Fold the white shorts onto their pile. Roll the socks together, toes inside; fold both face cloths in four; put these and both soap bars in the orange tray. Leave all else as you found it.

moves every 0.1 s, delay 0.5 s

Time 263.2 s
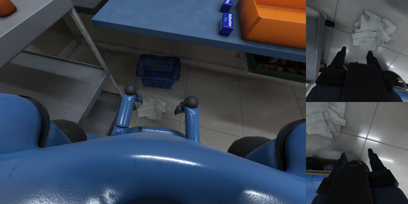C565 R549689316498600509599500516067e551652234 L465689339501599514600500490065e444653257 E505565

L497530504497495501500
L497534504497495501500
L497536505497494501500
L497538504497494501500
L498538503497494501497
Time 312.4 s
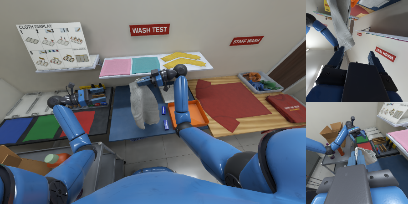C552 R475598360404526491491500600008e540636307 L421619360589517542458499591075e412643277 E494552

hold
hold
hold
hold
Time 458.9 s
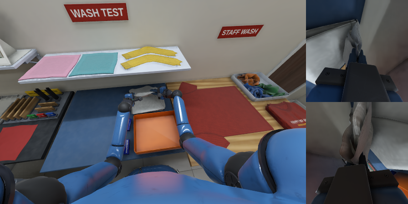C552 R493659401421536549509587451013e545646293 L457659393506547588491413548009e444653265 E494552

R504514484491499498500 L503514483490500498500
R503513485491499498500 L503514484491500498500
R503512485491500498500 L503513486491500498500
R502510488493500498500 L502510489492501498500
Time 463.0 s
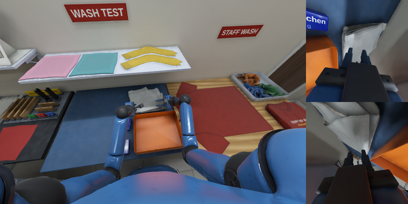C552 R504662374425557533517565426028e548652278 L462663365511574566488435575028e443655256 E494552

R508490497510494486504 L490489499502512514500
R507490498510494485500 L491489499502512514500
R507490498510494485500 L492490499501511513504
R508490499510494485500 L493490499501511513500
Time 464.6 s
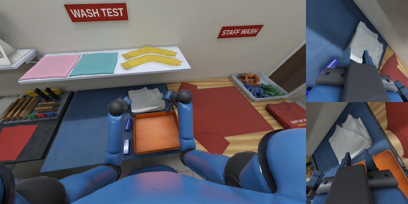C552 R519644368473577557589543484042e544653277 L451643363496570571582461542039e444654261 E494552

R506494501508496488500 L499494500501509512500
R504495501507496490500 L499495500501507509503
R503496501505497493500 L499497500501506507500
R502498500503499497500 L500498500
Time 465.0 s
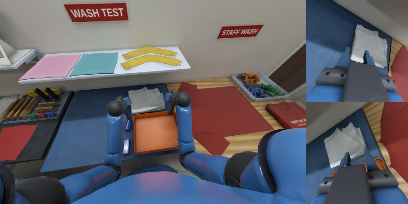C552 R523640369484573567597523498045e543653274 L449640363494567574594479526045e444654261 E494552

hold
R500500500500500500500 L500500500
hold
hold
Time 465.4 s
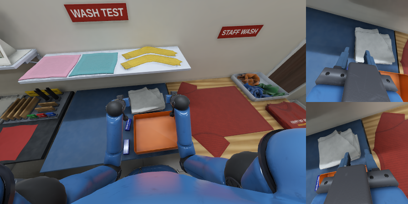C552 R525637369492566575600503507045e543654270 L448637363493565576599496512048e444654261 E494552

hold
R500498500 L500498500
R500495500e500495500 L500495500e500495500
R500490500e500490499 L500490500e500490499
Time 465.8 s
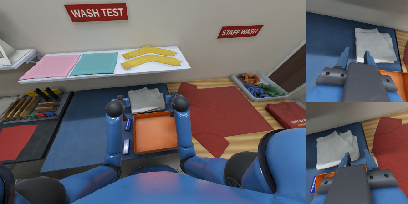C552 R526637369494564576600500508045e544655269 L448637363494564576600500509048e444654261 E494552

R500486499e500485499 L500486500e500485499
R500482499e500482499 L500482499e500482500
R500477500e500480502 L500477499e500480502
R500473500e499479505 L500473500e501479505
R500477500e499479502 L500476500e500479503
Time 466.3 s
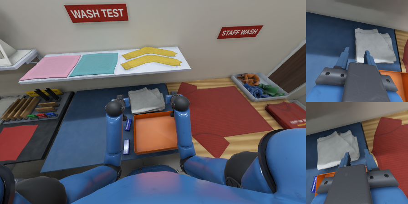C552 R526637369493564576600500508045e543655269 L448637363494564576600499509048e444655261 E494552

R500481500e500480499 L500480500e500480500
R500481500e500480499 L500481500e500480499
R500479500e500480500 L500480500e500480500
R500479500e500480500 L500479500e500480500
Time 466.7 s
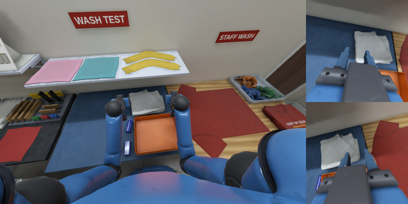C552 R526636369493564576600500508045e543656270 L448636363493564576600499509048e444655261 E494552

R500479499e500480500 L500479500e500480501
R500480500e500480499 L500480500e500480500
R500480500e500480500 L500480500e500480500
R500481500e500480499 L500481499e500480499
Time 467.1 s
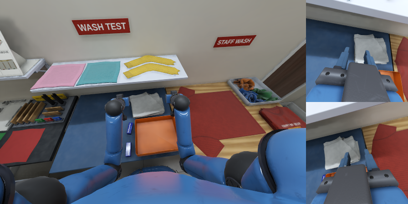C552 R526635369494564576600500508045e543654270 L448635363494564576600499509048e444654262 E494552

R500480500e500480499 L500480499e500480499
R500479499e500480500 L500479500e500480500
R500480499e500481499 L500481500e500480500
R500481500e500481499 L500482500e500481499
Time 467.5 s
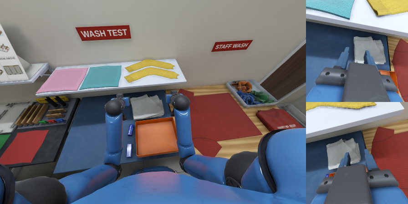C552 R526635369493564576600500508045e543655270 L448635363494564576600499509048e444655262 E494552

R500480500e500480500 L500480500e500480500
R500479500e500480500 L500479500e500480501
R500480500e500480500 L500479500e500480500
R500481500e500480499 L500480500e500480500
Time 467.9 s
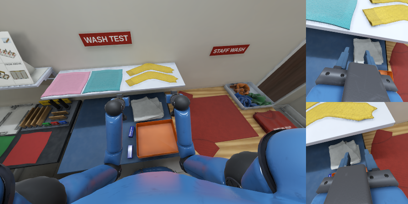C552 R526635369494564576600500508045e543655270 L448635363494564576600499509048e444655262 E494552

R500480500e500480499 L500480500e500480500
R500481500e500480498 L500482499e500480498
R500485500e501481495 L500486499e499481495
R500491499e501486495 L500490500e500486496
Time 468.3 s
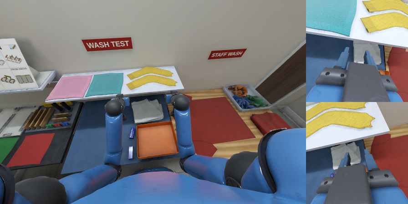C552 R526635369493564576600500508045e543655270 L448635363494564576600499509048e444655262 E494552

R500496499 L500495500
R500498500
hold
hold
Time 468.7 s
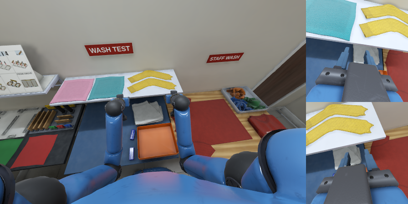C552 R526636369493564576600500508045e543655270 L448636363493564576600499509048e444655262 E494552

hold
R499497507 L501497506499500500500
R498494516499501500500 L502494513499500500497
R498493525497501500500 L503493521498500500500
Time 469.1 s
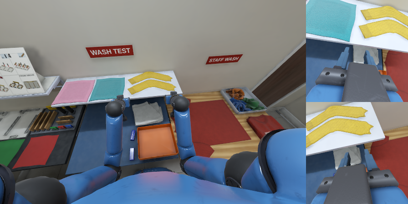C552 R526637369494564576600500508045e543655269 L448637363494564576600499509048e444654261 E494552

R497493532497501499500 L504493528
R496494536497502499500 L504494532497500500500
R495495537497502500497 L504494533497501500500
R495495537497502500497 L505495533497501500500
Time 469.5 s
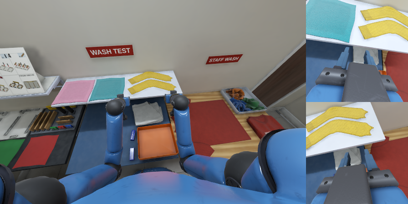C552 R525636372494564576600500508045e543654271 L449636365493565576600500509048e444654263 E494552

R496495537497502500500 L505496533497500500500
R496497537497502500500 L504497534498500500500
R495499537497502500500 L504499534498500500500
R495500537497502500500 L505500534497500499497
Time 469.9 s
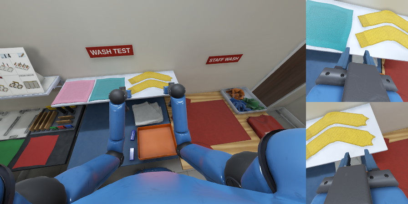C552 R524634386496568573600500505045e540649285 L450633377493568573600500509045e446649275 E494552

R495501537497502500500 L505501535
R495504537498502500500 L504504536498500500500
R495507536498502500500 L504507535498500500500
R496509536498502500500 L504509535498500500500
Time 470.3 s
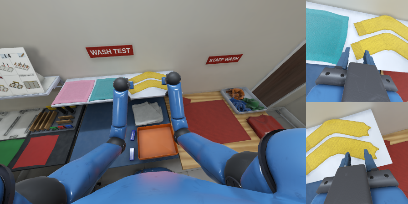C552 R522632403498572569600500502042e537641300 L452632393494571570600501508045e448642289 E494552

R496511536498502500500 L504511535
R496512534498502500500 L503512534499501499500
R496513531498502500500 L503512531498501499500
R496511524498501500500 L502510524
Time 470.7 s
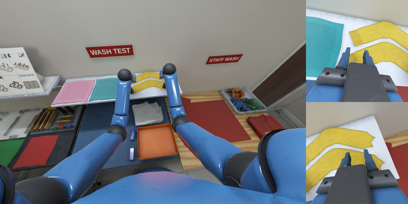C552 R520634420501575566600500499042e535631312 L455634409494574567600500509042e449633300 E494552

R497508517499501501500 L502508517
R499503508 L501504508500500500500
R500500501
hold
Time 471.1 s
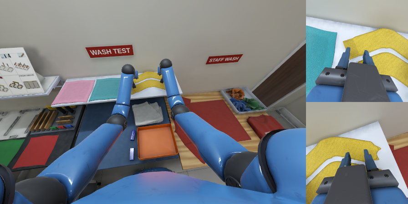C552 R518639436503578563600500496042e533618323 L456639425495576565600500508042e450622310 E494552

hold
R500503500 L500504500
R500508500 L500509502
R500510500 L501510502
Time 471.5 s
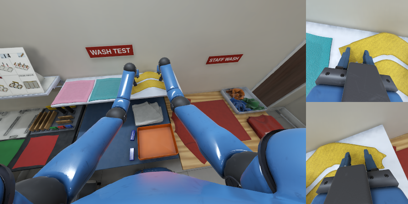C552 R517642442503579562600500495042e532608328 L457642431495577564600500508042e451614315 E494552

R500510500 L501508501
R500509499500500499500 L501509499500499500500
R501508499 L501508499
R500504499 L501504500
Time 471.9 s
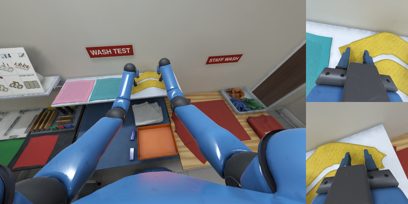C552 R517643442503579562600500495042e532609329 L457643431495577564600500508042e450615316 E494552

hold
hold
hold
R500500500
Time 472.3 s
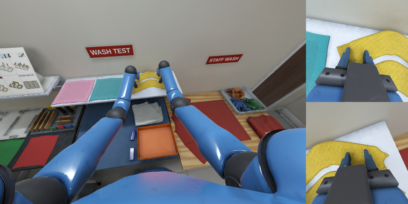C552 R517648442504579562600499495042e532610328 L458648431494577564600500509042e451615315 E494552

L500500499
R501500499 L500501499
R500501499
hold
R500500500
L500501500
